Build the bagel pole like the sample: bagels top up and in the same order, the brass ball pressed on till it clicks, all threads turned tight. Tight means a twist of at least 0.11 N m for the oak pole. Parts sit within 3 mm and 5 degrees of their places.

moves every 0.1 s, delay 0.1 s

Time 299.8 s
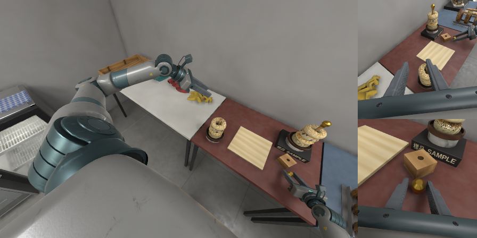C551 R669695302525556579595499470032e612633177 L540599378581558507509500400044e404582359

R499499499500500500490
R499499499500500500490
R499499499500500500490
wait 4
R499489500500499500500
R496478502500498500500
R487464508500496500500
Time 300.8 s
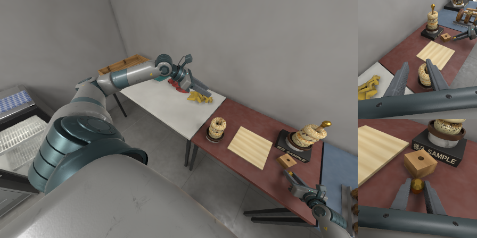C551 R669693302525556579596499471032e612633177 L540599378581558507509500400044e404582359

R476456515500493500500
R465453523500491500500
R458454528500490500500
R453457532501489500500
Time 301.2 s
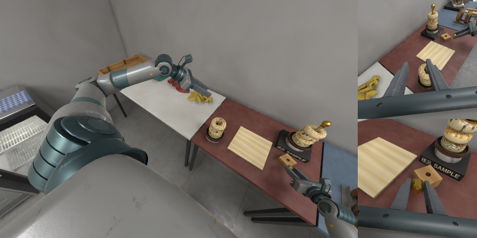C551 R659678309518556581598499479032e614632177 L540599378581558507509500400044e404582359

R450460533501489500500e506498519
R449463534500489501500
R448464535500489501500
R448466535500490501500
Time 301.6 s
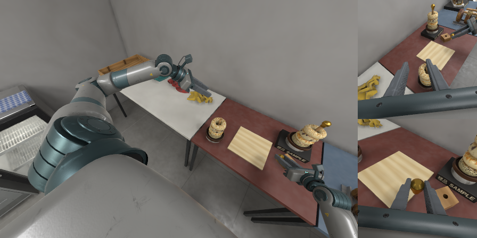C551 R645667319509556582599499490032e615632181 L540599378581558507509500400044e404582359

R447467535501490500500
R446468535501490500500
R446469535500490500500
R446470536500490500500
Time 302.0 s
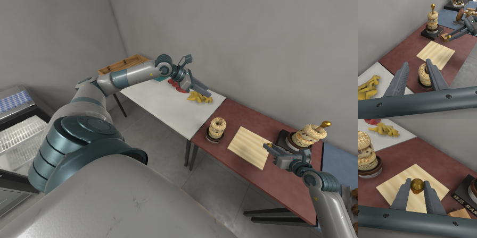C551 R625655333498556583600499503032e614633194 L540599378581558507509500400044e404582359

R446472536500490501500
R446473536500489500500
R446474535500490500500
R445475536500490500500
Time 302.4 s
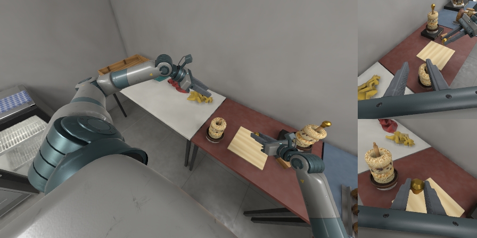C551 R609647344489556582599500513032e613633205 L540599378581558507509500400044e404582359

R444477536501490501500
R446481535501490501500
R449485532500490501500
R459490526500492500500
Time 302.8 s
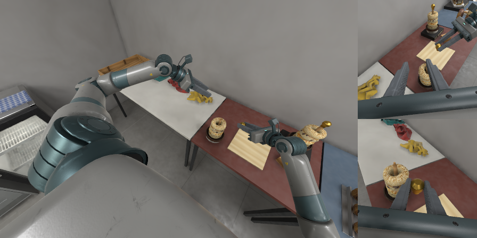C551 R588639358478556580597500526032e609632225 L540599378581558507509500400044e404582358

R469495519500494500500
R482498510
hold
hold
